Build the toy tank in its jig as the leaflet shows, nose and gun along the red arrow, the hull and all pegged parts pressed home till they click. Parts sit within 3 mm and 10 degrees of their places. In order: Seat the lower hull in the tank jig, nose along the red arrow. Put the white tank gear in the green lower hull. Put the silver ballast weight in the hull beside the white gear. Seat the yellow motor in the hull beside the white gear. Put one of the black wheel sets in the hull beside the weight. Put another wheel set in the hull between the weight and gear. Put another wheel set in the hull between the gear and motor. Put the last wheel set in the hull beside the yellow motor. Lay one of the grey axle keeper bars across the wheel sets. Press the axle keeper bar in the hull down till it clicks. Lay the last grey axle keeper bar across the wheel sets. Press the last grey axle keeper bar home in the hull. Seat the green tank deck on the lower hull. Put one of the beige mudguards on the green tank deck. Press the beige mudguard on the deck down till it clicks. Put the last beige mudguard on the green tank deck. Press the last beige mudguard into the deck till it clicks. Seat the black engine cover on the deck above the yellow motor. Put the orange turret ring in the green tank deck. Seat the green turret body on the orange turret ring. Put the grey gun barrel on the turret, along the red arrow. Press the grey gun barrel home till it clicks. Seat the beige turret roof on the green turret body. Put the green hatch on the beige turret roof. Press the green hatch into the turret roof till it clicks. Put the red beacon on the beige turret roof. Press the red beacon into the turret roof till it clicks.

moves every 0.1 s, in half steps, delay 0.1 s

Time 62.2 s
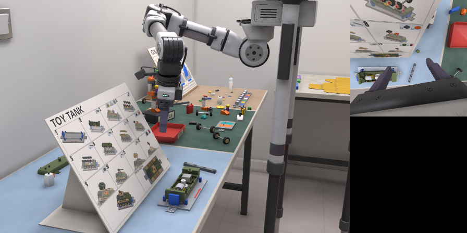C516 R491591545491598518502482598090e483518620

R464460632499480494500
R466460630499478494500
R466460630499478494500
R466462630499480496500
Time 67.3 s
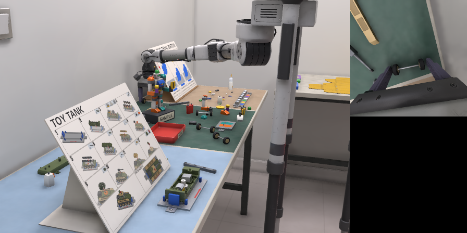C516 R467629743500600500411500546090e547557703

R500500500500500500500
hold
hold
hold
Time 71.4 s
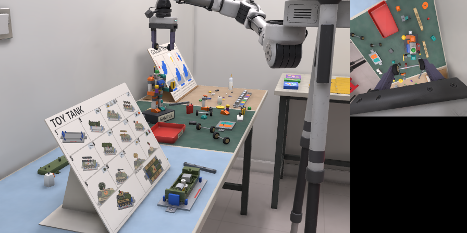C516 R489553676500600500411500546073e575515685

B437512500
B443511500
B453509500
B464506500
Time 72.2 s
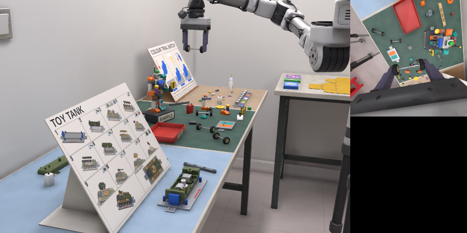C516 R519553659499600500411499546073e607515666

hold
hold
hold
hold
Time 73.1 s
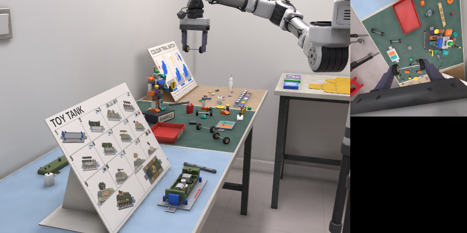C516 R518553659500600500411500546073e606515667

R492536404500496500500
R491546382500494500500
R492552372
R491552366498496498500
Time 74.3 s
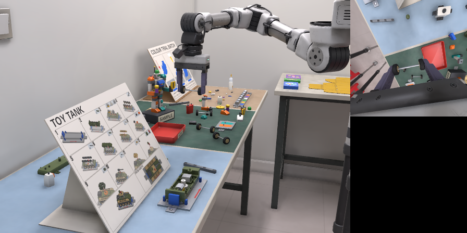C516 R513581588500600500408500538073e574519655

R491552364500496500500
R491550364498496502500
R491550366498494502500
R491552366
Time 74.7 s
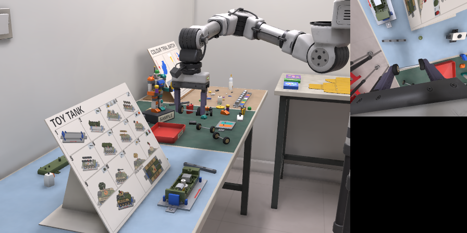C516 R512591560500600501407500536073e556523639

R489552366500496500500
R489552366500496500500
R492554374498496500500
R494560400498496500500
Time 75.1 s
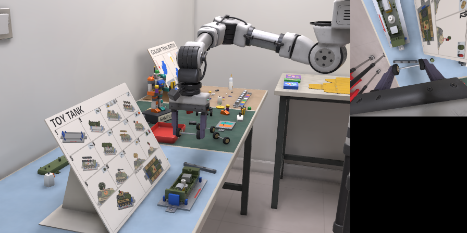C516 R510602534500600501405500533073e542529617

R494566432
R495560462
R497550482
R499532494
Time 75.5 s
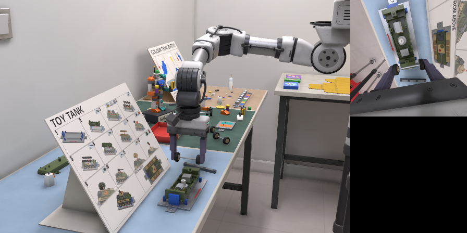C516 R509614518501600500405500531073e536536603

R500520500
hold
R500504500
hold
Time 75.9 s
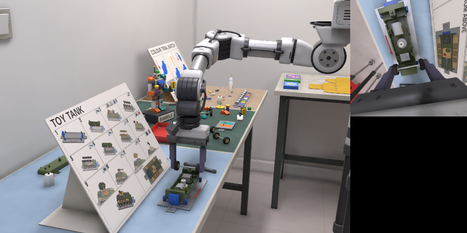C516 R509619517500600500405500531073e536539602

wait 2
R503504495
R507510491
R505520491
R501524496
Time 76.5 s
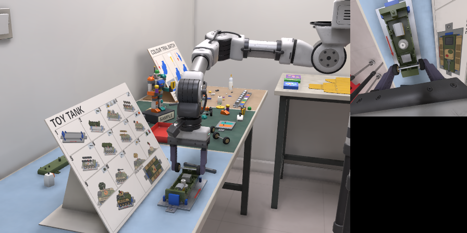C516 R510620517500600500405500531073e536539601

R500524500
R500520500
R500516500
R500512500
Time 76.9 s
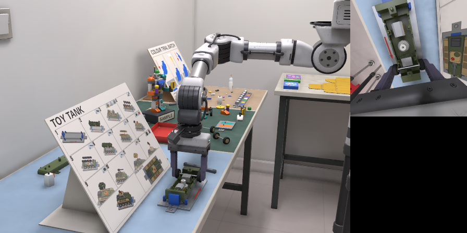C516 R510625516500600500405500531073e535542600

R498510500
R498510500
hold
R500502500
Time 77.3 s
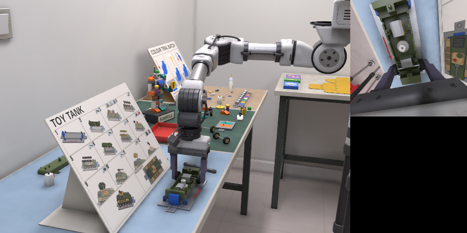C516 R510626516500600500405500531073e535543600

hold
hold
R500502500500500500510
R500502500500500500508
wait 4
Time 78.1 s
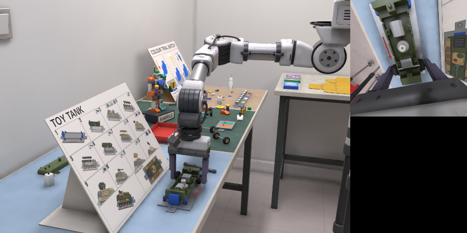C516 R510627516500600500405500531081e535543600

R500490500
R500474500e500494502
R500450502
R503424506
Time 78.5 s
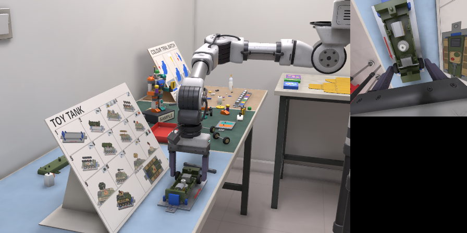C516 R510624516500600500405500531081e535542600

R509418519500504500509
R518432542500510500500
R527460573500516500500
R536482600500522500500
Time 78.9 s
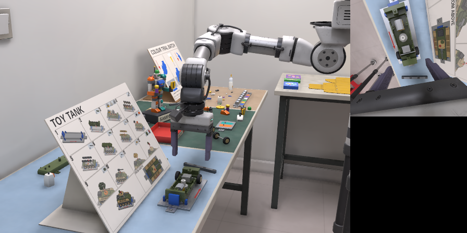C516 R512609522500600500406500535090e537535606

R543498619502528500500
R546504627502530498500
R547504631500530498500
R547504631500530498500
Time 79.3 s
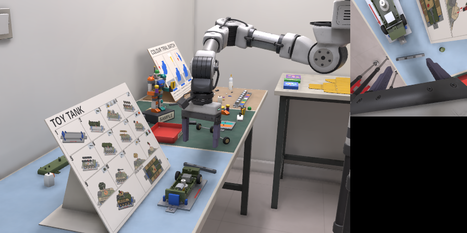C516 R521608545500600500414500552090e546530627

R549504630500530500500
R549504628502530500500
R549502630502530500500
R547502629502530498500
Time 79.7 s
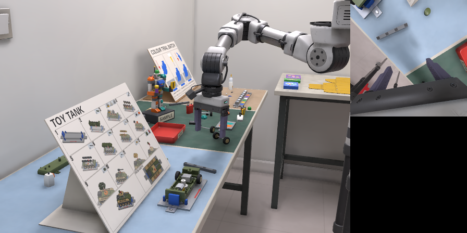C516 R530609571499600500427500568090e564527649

R547502629500528498500
R546502627500528498500
R545506615502526500500e620498552
R536514596502522500500
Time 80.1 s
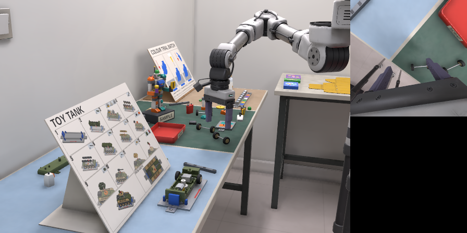C516 R539609596500600499442500581090e589524664

R526524567500516500500
R514532540500510500500
R506532517
R501524506
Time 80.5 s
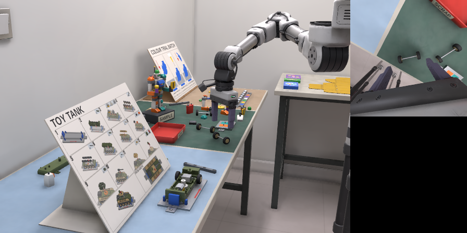C516 R544613607500600499450500587090e605526670

R500514502
hold
R500502500
hold
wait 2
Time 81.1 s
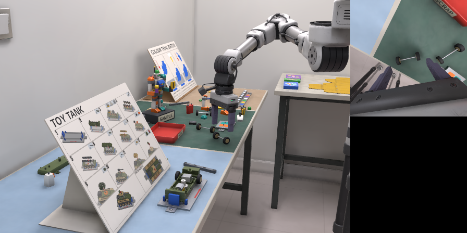C516 R544617608500600500450500587090e604527670

R498512498
R497526496500498500500
R497544496
R496552499
R498548498
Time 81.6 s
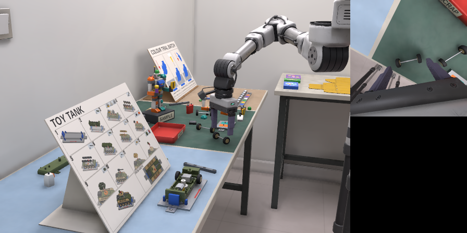C516 R544621608500600500450500586090e602530670

R500536500
R500518500
R500506500
hold
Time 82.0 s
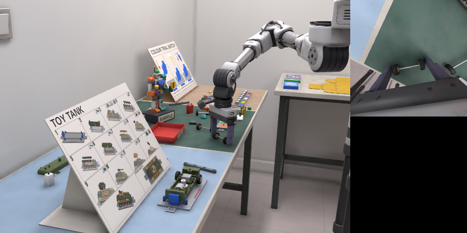C516 R544629608500600500450500586090e600535670

R500500500500498500480
hold
hold
hold
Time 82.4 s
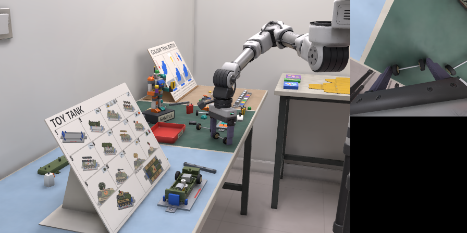C516 R543629608500600500449500586090e600535670

hold
hold
R500500500500500500495
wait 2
R500484500
R500464500
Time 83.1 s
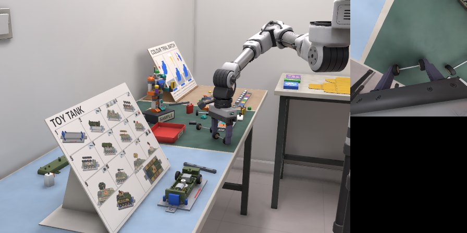C516 R543629608500600500449500586073e600535670

R499434496
R498414488
R490414469500494500500
R481432448500488498500
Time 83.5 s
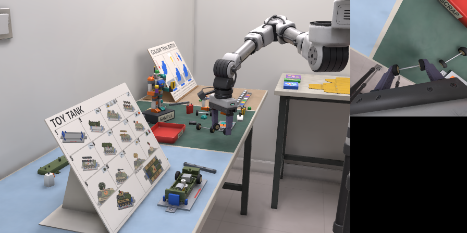C516 R543617607499600500449500586073e602528669

R470462415500482498500
R460482393500478500500
R454496377500474500500
R454498373500474500500
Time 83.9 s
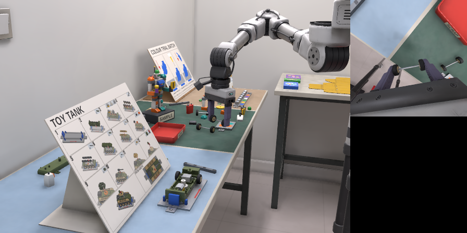C516 R538608592500600500440500580073e588524663

R453500371498474500500
R453500371498474500500
R453500371498474500500
R454500373500474502500
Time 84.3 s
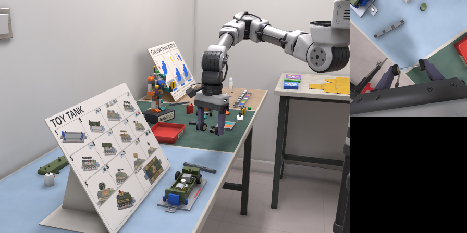C516 R529608567501600500426500568073e563526648

R454500373500474502500
R454498373498472502500
R454498373498474500500
R454500373498474500500
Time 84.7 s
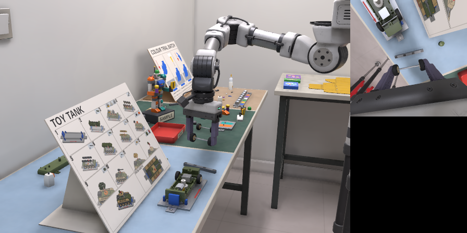C516 R520608542500600501415500553073e546529626

R456502377500474500500
R459506385498476502500
R467524408498480502500
R475540435498486502500
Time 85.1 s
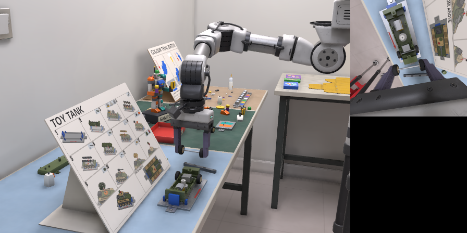C516 R511608517501600501407500537073e537533603

R483548466500492500500
R492542485
R495530497
R500518498
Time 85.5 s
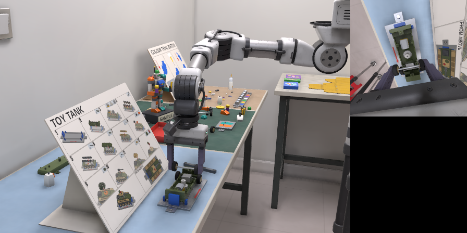C516 R508617508500600501405500531073e534539592

hold
hold
R498500502
hold
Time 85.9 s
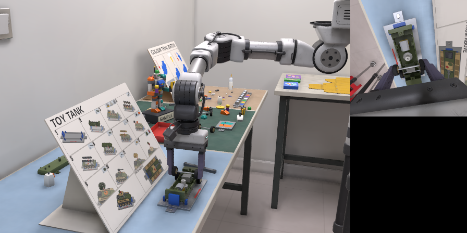C516 R508619508500600500405500531073e534540592

hold
hold
R500504500
R498510502
R498520502
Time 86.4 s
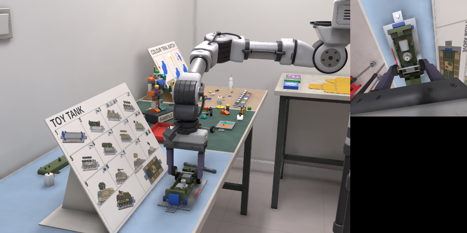C516 R507619508500600500405500531073e534540592

R498526500
R500526500
R500520500
R500516500
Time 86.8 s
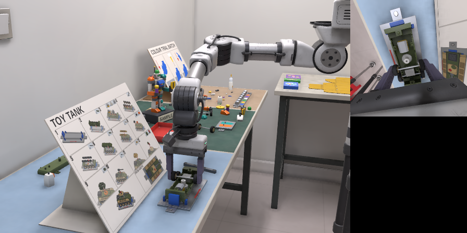C516 R507624508500600500405500530073e534542592

R500512500
R500510500
R500508500
hold
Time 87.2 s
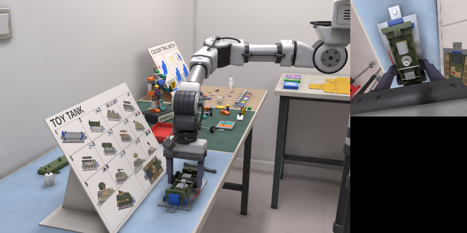C516 R507626508500600500405500531073e534544592

hold
R500502500500500500510
R500502500500500500508
hold
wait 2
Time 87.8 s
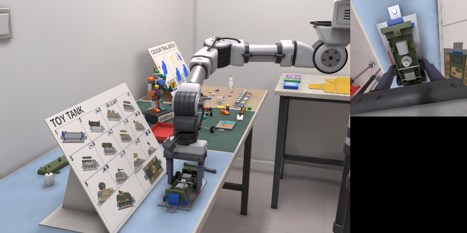C516 R507627508500600500405500531076e534544591

hold
R500496500
R500482500
R500462502
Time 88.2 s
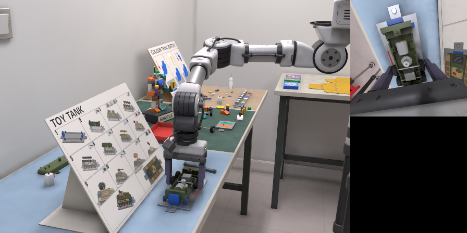C516 R507627508500600500405500531081e534544591

R501434504
R504416512500500500509
R507422533500502500500
R513446563500504500500e514474567
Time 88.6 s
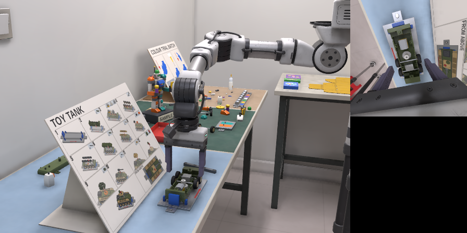C516 R507615509500600500405500531081e535538594

R516474599500506500500e524482600
R523492622500508500500
R526500638500508500500
R528502639502508498500
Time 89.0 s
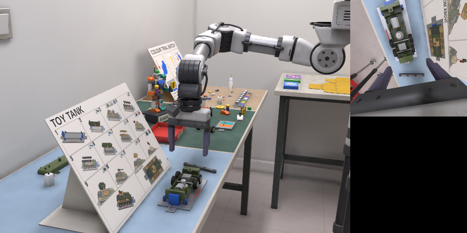C516 R510608526499600500406499534090e539533611

R526502642502508498500
R526502642500510498500
R527502644500510500500
R527502644502510500500
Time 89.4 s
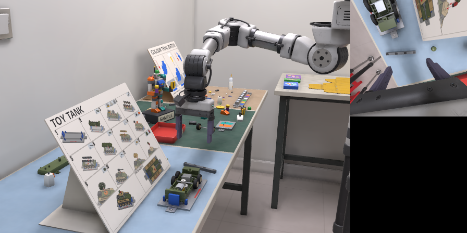C516 R516608554500600500408500540090e552530636

R526504642502508500500
R526504642502508500500
R528502641500508498500
R528500641500510498500
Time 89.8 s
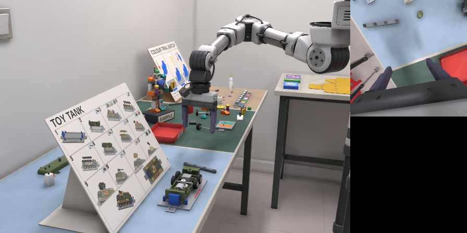C516 R521609582499600500411500545090e572528655

R528502641500510500500
R528502641502508500500
R528502639502508500500
R525502634502508500500
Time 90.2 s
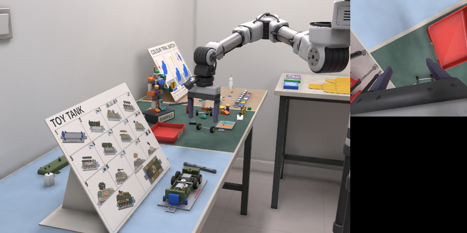C516 R526609610500600500414500551090e594527667

R523508616500508500500
R517516592500506500500
R510528559
R507534533502502500500
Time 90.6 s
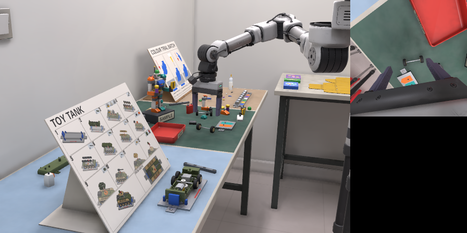C516 R531611634500600499417500555090e611528671

R502530514
R501518506
R500508500
R500502498
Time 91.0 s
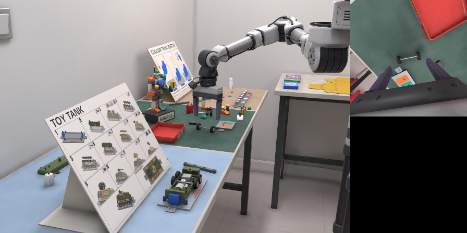C516 R532616638500600500417500556090e612530672

hold
hold
hold
R498512498500502500500
R495526497
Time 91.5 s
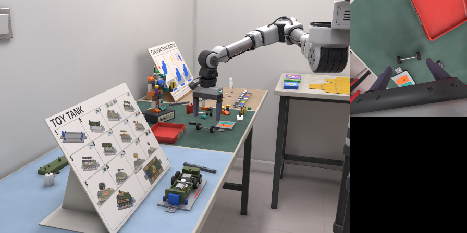C516 R532616638500600500417500556090e612531672

R495546497
R496554499
R498548498
R498536500
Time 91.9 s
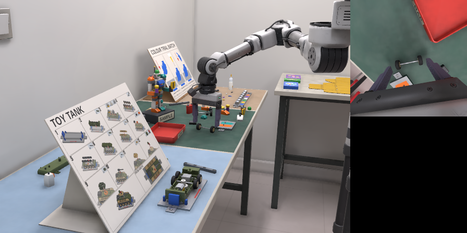C516 R531624637500600500417500556090e609535672

R500520500
hold
hold
R500498500500500500480
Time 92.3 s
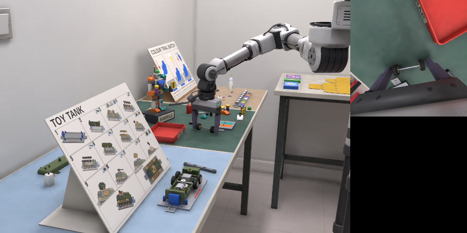C516 R531629637500600500417500556090e608537672

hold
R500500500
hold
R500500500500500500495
